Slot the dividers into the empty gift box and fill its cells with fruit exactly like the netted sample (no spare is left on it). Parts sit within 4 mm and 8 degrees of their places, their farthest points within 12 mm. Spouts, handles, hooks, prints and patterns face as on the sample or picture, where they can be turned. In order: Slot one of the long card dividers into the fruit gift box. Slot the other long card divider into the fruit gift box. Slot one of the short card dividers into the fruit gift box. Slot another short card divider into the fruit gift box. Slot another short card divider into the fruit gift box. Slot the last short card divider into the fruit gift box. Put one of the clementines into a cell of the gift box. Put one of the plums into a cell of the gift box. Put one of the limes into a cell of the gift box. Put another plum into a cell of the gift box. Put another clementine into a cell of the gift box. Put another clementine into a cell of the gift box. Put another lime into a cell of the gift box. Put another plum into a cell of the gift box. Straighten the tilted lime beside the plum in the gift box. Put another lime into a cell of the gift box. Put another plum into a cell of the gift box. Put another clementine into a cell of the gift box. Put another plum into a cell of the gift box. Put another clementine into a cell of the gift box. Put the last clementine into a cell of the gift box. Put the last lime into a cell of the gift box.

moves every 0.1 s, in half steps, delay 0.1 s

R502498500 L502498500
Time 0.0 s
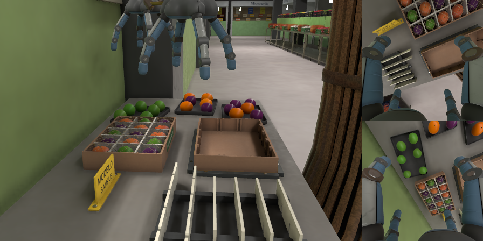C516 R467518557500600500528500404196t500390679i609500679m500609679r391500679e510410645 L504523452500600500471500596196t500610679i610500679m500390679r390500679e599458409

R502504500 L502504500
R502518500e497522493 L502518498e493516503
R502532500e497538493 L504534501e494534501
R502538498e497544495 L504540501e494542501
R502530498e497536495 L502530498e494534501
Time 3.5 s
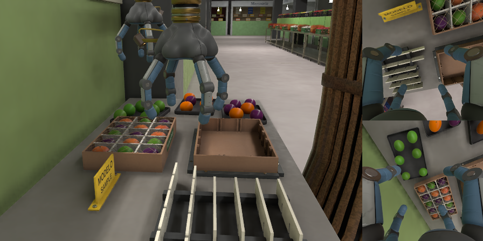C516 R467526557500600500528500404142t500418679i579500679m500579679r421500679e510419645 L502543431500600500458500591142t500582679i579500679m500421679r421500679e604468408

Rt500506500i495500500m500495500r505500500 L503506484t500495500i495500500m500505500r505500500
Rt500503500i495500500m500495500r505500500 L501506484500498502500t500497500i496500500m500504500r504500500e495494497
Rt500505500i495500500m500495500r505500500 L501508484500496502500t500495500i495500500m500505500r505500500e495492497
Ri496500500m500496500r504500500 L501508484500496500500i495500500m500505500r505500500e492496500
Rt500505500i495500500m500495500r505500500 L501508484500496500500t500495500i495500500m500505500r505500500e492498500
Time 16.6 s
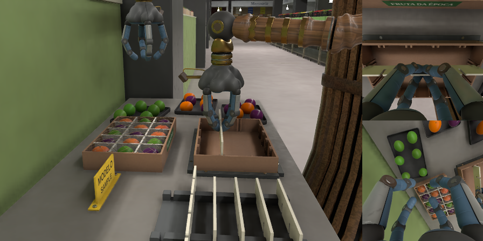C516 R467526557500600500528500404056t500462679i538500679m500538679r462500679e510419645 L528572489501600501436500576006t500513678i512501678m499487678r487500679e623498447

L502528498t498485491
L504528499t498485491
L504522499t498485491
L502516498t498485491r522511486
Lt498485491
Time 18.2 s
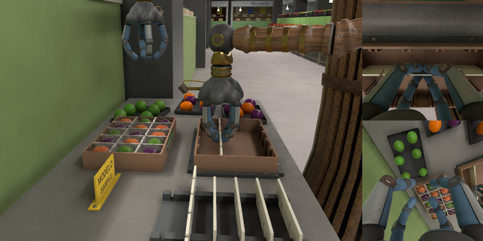C516 R467526557500600500528500404056t500462679i538500679m500538679r462500679e510419645 L528580489501600501436500576012t500516679i515501678m498484679r484499679e624499449

Li507499501r494501500
Lt500503500m501497500
hold
Lt500499500r501500500
L504498499r501500500
hold
L502496498
L502494498
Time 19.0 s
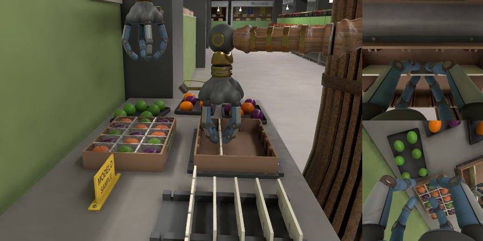C516 R467526557500600500528500404056t500462679i538500679m500538679r462500679e510419645 L528580489501600501436500577025t500522679i523500679m500478679r478500679e624499449

L502492498
L504490499
L504484499
L502476498e491496492
L502470498e490494490
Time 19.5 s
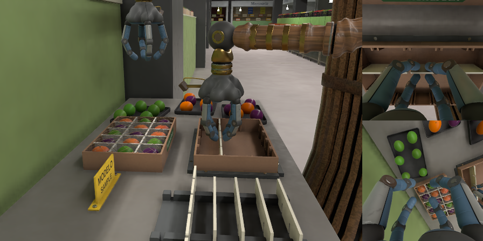C516 R467526557500600500528500404056t500462679i538500679m500538679r462500679e510419645 L528577489501600501436500577025t500522679i523500679m500478679r478500679e624499449

L503466496
L502462490
L494462458
L489466422t500501500m500499500r499500500e492484460
L484478397e492480447
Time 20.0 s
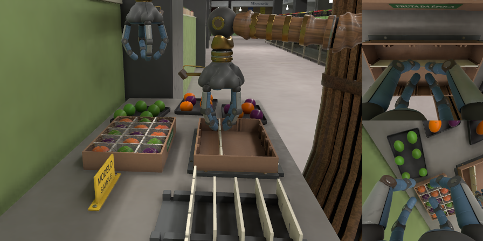C516 R467526557500600500528500404056t500462679i538500679m500538679r462500679e510419645 L527568485501600501436500577025t500522679i523500679m500478679r478500679e624497446

L482490388e494480450
L482496386e493478452
L484496389i501500500r499500500e491476451
L483496391e489474453
L482496388e487472454
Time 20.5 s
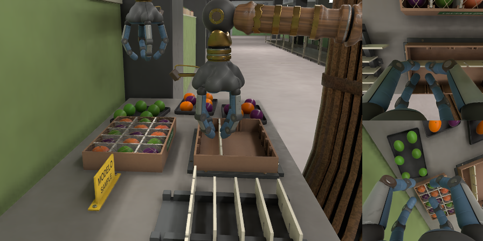C516 R467526557500600500528500404056t500462679i538500679m500538679r462500679e510419645 L522565456501600501436500577027t500523679i523500679m500477679r477500679e624492433

L482496388e485470454
L482496388t500501500i501500500m500499500e482470456
L482496388498500502500e480468457
L481496390e478466459
L481494390e473464460
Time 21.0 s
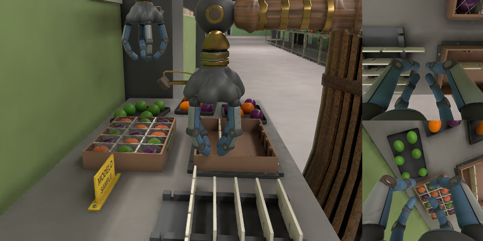C516 R467526557500600500528500404056t500462679i538500679m500538679r462500679e510419645 L517564425501600501436500577028t500524679i524500679m500476679r476500679e620484420

L483494391500500502500t500501500m500499500r499500500e471462462
L483494393e466460465
L484496399e464462468
L487496422e468470477
L494496450e476480487
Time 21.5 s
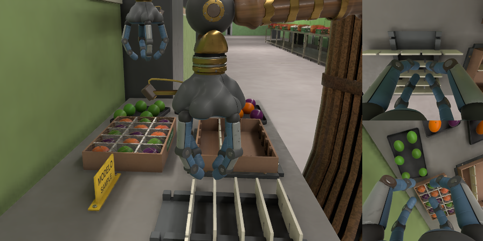C516 R467526557500600500528500404056t500462679i538500679m500538679r462500679e510419645 L511564396501600501436500577030t500525679i524500679m500475679r476500679e613474410

L498496477498500502500e487488495
hold
hold
hold
hold
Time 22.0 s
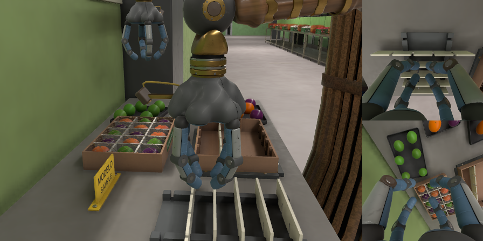C516 R467526557500600500528500404056t500462679i538500679m500538679r462500679e510419645 L510564389500600500436500577030t500525679i524500679m500475679r476500679e611472408

hold
L502498502
L501498504
hold
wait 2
L494508501
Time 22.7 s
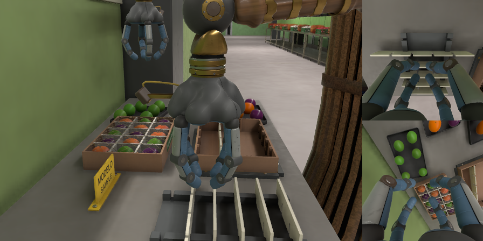C516 R467526557500600500528500404056t500462679i538500679m500538679r462500679e510419645 L510564389500600500436500577030t500525679i524500679m500475679r476500679e611472408

L485520503
L475534505
L468544506
L477544504
L494538501t500498500i497500500m500502500r503500500
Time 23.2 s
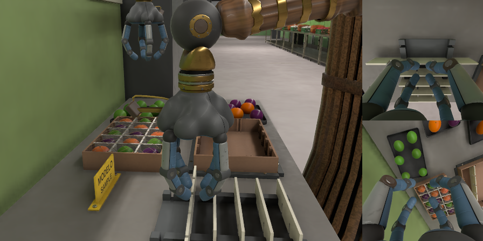C516 R467526557500600500528500404056t500462679i538500679m500538679r462500679e510419645 L505571390501600500436500577030t500525679i524500679m500475679r476500679e603471411

L502528500t500495500i494500500m500504500r505500500
L504520501m500504500r505500500
L504510501t500495500i494500499m500505500r506500499
Lt500495500i494500499m500505500r506500499
L502500502t500495500i494500500m500505500r505500500
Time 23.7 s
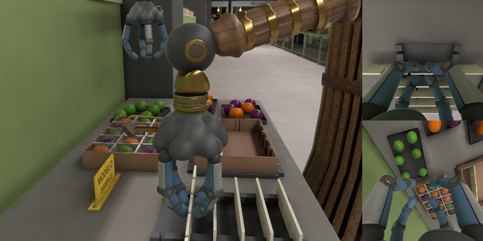C516 R467526557500600500528500404056t500462679i538500679m500538679r462500679e510419645 L503579389500600500436500577021t500520679i519500679m500479679r481500679e599471414

Lt500495500i495500500m500505500r504500500
L502500500t500495500i500500499m500505500r499500500
Lt500499500i497500499m500502499r502500499
Lt500495496i489499494m500509494r511501494
Lt500489492i481499489m501517489r519501489
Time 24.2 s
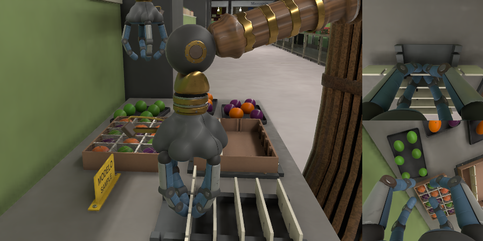C516 R467526557500600500528500404056t500462679i538500679m500538679r462500679e510419645 L503579389500600500436500577011t500514680i515501679m500484680r483499679e598471415

Lt500486490i478499486m501521486r523501486
L504496503t500487492m502519488r521501487
L504490503
L504480501m502518489r520502488e496490491
L504466501e501488486
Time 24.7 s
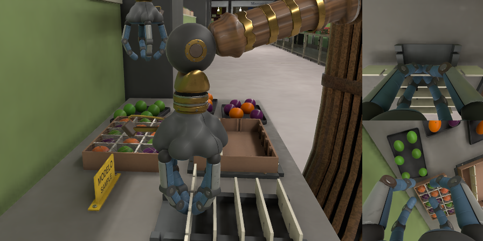C516 R467526557500600500528500404056t500462679i538500679m500538679r462500679e510419645 L503578390500600500436500577007t500513677i512501678m499487677r487499678e599471414

L502456500i480498488
L502468500
hold
hold
Lm503518489r520503488
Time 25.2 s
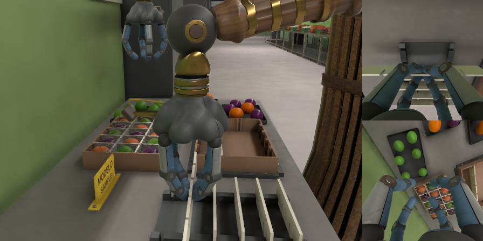C516 R467526557500600500528500404056t500462679i538500679m500538679r462500679e510419645 L503572390500600500436500577007t500513677i512501678m499487677r487499678e602470412

L504496501
L504484501
L504468503
L504448509
L510442520r520504487e515496487
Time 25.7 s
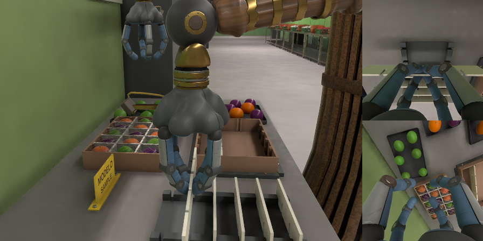C516 R467526557500600500528500404056t500462679i538500679m500538679r462500679e510419645 L503567390500600500436500577007t500513677i512501678m499487677r487499678e603470411

L525458550e529512496
L539482581e540530514
L545496599e542538527
L545500601e538538532
L545500601i480497487m504518489r520505487e534538535
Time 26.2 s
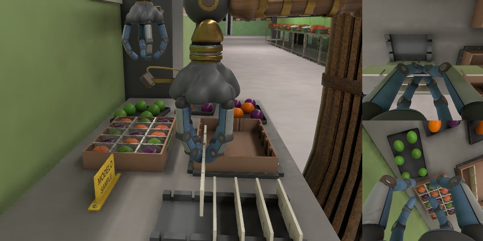C516 R467526557500600500528500404056t500462679i538500679m500538679r462500679e510419645 L511560408499600499436500577007t500513677i512501678m499487677r487499678e615476412

L545502601e531536537
L545502599e531532537
L546500597e529532538
L546500597e526530542
L545500599e524528542
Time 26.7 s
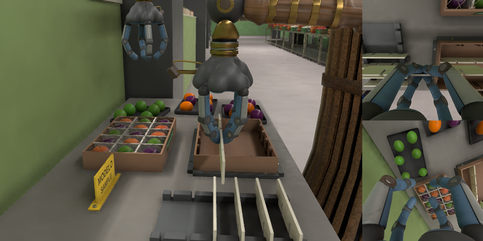C516 R467526557500600500528500404056t500462679i538500679m500538679r462500679e510419645 L523560435499600500436500577007t500513677i512501678m499487677r487499678e627487423

L545500599m505517489r520506487e520524541
L544500597e519522538
L544500597e517520536
L546500597e516518534
L546500597e512514531
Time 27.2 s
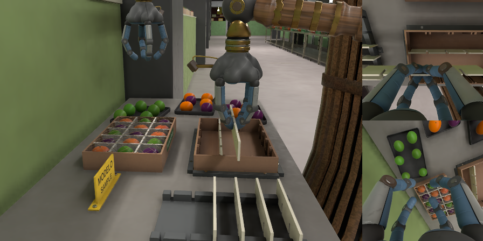C516 R467526557500600500528500404056t500462679i538500679m500538679r462500679e510419645 L534560462499600500436500577007t500513677i512501678m499487677r487499678e635494434

L544500595e509512528
L543504592e505510525
L539512581
L525524550
L510528520
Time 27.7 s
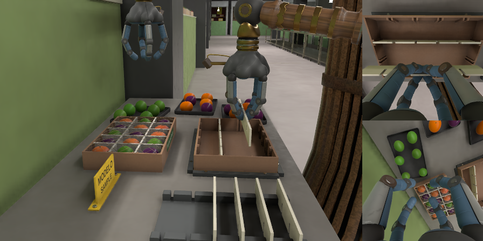C516 R467526557500600500528500404056t500462679i538500679m500538679r462500679e510419645 L545562486500600499436500577007t500513677i512501678m499487677r487499678e639496440

L505520505t499487492i480496487m506517490r520507487
hold
hold
hold
L502498498
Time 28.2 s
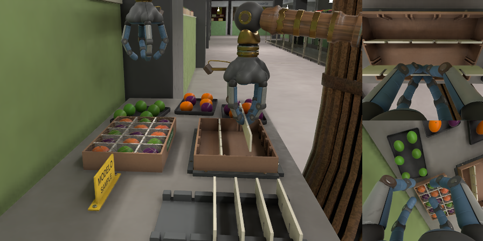C516 R467526557500600500528500404056t500462679i538500679m500538679r462500679e510419645 L545566487500600500436500577007t500513677i512501678m499487677r487499678e639497441

hold
hold
L503498496
hold
Lt499487492r520508487
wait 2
L502506500498502502500
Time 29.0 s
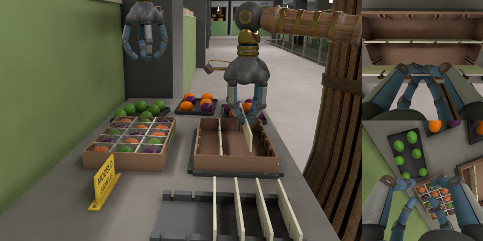C516 R467526557500600500528500404056t500462679i538500679m500538679r462500679e510419645 L545565487500600500436500577007t500513677i512501678m499487677r487499678e639497441

L500512502496502501500
L500512502t499487492m507517490r520509487
L502510500
L504508501
L504506501
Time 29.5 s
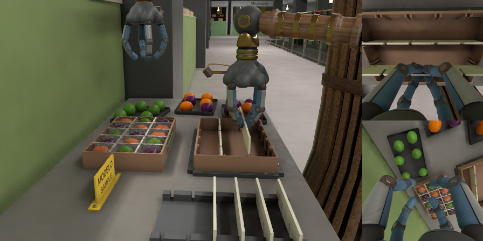C516 R467526557500600500528500404056t500462679i538500679m500538679r462500679e510419645 L545568487500600498436502577007t500513677i512501678m499487677r487500678e638497441

L502506500
L502506500502500500500
L502508500
L502514498502500500500
L502522498
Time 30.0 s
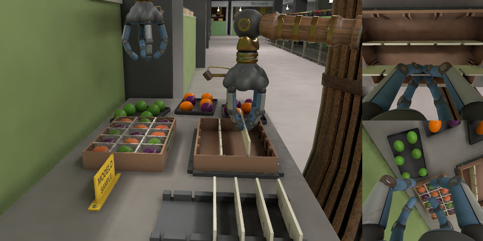C516 R467526557500600500528500404056t500462679i538500679m500538679r462500679e510419645 L545571487500600499436501577007t500513677i512501678m499487677r487500678e639497441

L503526496
L502528498t499486492i480495488m508516490r520509487
L502528498
L504524499500500500500
L502516498
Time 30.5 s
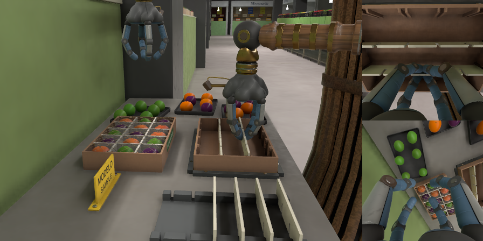C516 R467526557500600500528500404056t500462679i538500679m500538679r462500679e510419645 L545578487500600499436501577007t500513678i512501678m500487677r487500678e639497442

L502506500
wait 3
Lt499493496i489497494m504508495r510504494
Lt500499500i499500500m500501500r501500500
Lt500501500i501500500m500499500r499500500
Lt500502500i502500500m501499500r499501500
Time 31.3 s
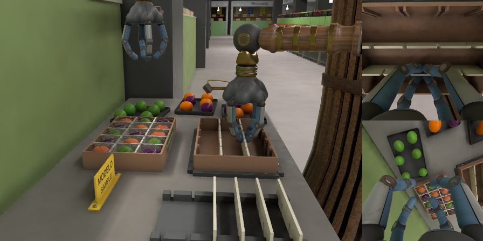C516 R467526557500600500528500404056t500462679i538500679m500538679r462500679e510419645 L545580487500600499436501577009t500514678i513501679m499486678r486499678e638497442

Lt500502499i502500499m501498499r498501499
Lt500503500i503499500m501497500r498501500
Lt500507500i509499500m501493500r493501500
Lt500508501i509498501m501492501r492501501
Lt500504501i506499501m501495501r495501501
hold
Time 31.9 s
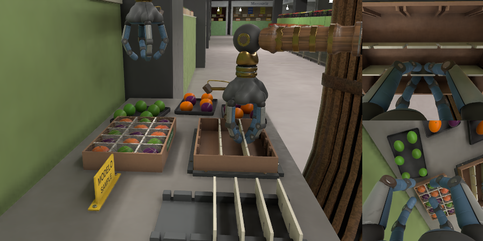C516 R467526557500600500528500404056t500462679i538500679m500538679r462500679e510419645 L545580487500600499436501577022t500521678i520501678m499480678r480500678e638497442

hold
L502498498
hold
L502498498
L502496498
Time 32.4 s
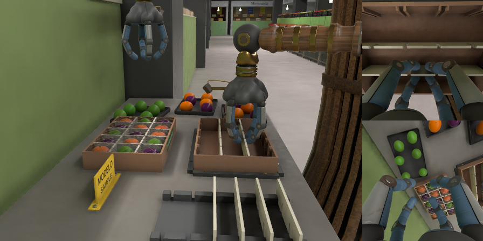C516 R467526557500600500528500404056t500462679i538500679m500538679r462500679e510419645 L545580487500600499436501577026t500522679i523500679m500477679r478500679e639497442

L502494498
L502492498
L502488500
L502480500
L502474500
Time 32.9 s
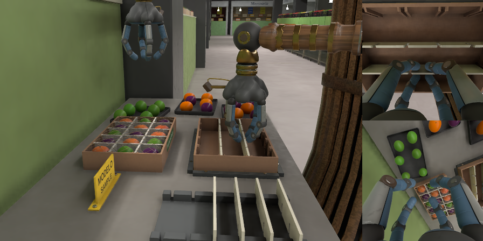C516 R467526557500600500528500404056t500462679i538500679m500538679r462500679e510419645 L545578487500600499436501577025t500522679i523500679m500477679r478500679e639497442

L502468498
L503462496
L496462477
L487464442
L481472413t500501500r499500500
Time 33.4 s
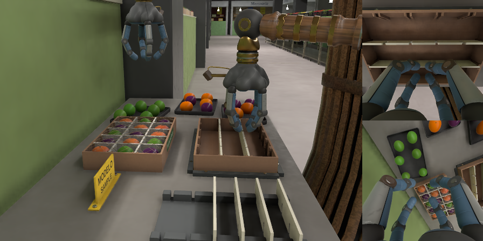C516 R467526557500600500528500404056t500462679i538500679m500538679r462500679e510419645 L544569485500600499436500577025t500522679i523500679m500477679r478500679e639497440

L478484398
L475494393
L475496393
L477496393i501500500m500499500e489484465
L477496393e483480462
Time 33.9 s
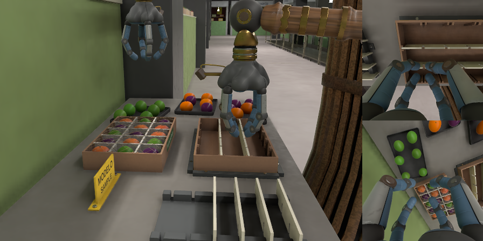C516 R467526557500600500528500404056t500462679i538500679m500538679r462500679e510419645 L538565459500600500436501577026t500523679i523500679m500477679r477500679e639493432

L475496391e481478462
L475496393e477476461
L475496393t500501500i501500500r499500500e476474458
L474496395e472470458
L477496393e469468459
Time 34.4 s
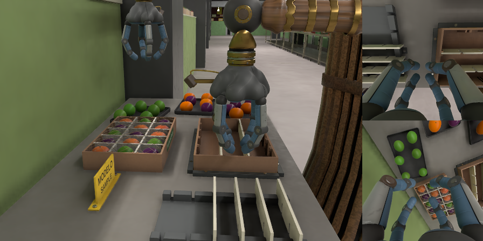C516 R467526557500600500528500404056t500462679i538500679m500538679r462500679e510419645 L531565429501600500436501577027t500523679i523500679m500476679r477500679e635487422

L477494391500498502500e467466459
L476494395t500501500m500499500r499500500e465466460
L475496399e460464463
L480496414e463468470
L486496438
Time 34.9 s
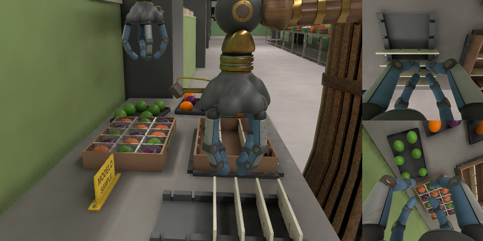C516 R467526557500600500528500404056t500462679i538500679m500538679r462500679e510419645 L524564400501600500436500577029t500525679i524500679m500476679r476500679e627478411

L495496466
hold
hold
hold
hold
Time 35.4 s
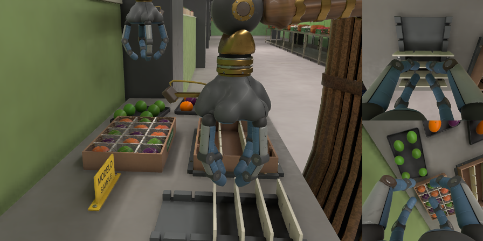C516 R467526557500600500528500404056t500462679i538500679m500538679r462500679e510419645 L521564391500600500436500577030t500525679i524500679m500476679r475500679e624475408

hold
hold
L502500502
hold
hold
hold
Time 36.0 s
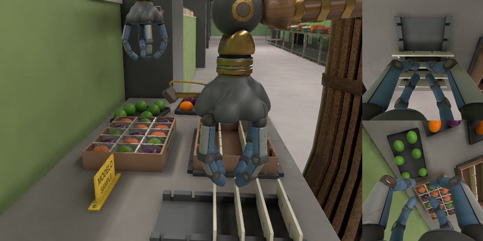C516 R467526557500600500528500404056t500462679i538500679m500538679r462500679e510419645 L521564391500600500436500577030t500525679i524500679m500476679r475500679e624475408

L495506503
L487516505
L474528507
L468538506500500500500
L476540505
